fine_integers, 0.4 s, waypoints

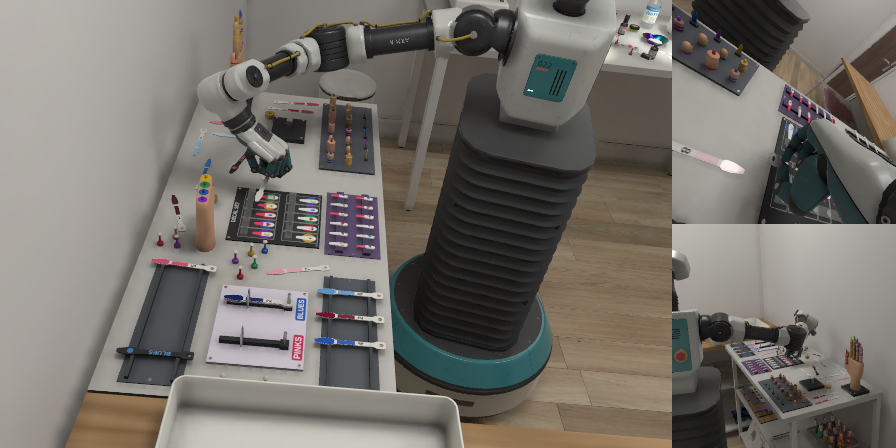R 359 -548 38, 0 1 -100, -6 100 1, 0, tips 18 36 106, 19 56 108, 7 45 63, -10 42 56, -22 41 51. Base. Camera 1471 -220 854, -77 -12 -63, -23 97 11
35918,-54792,3752,-875,31384,115,0,1770,3603,10623,1862,5588,10758,658,4467,6254,-1035,4163,5634,-2171,4106,5085,0,0,0

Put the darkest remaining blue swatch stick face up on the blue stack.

35918,-54792,4352,-811,31389,58,0,1770,4209,10378,1961,4998,10443,659,4374,6289,-1035,4363,5534,-2097,4031,5131,-29,-7,-1
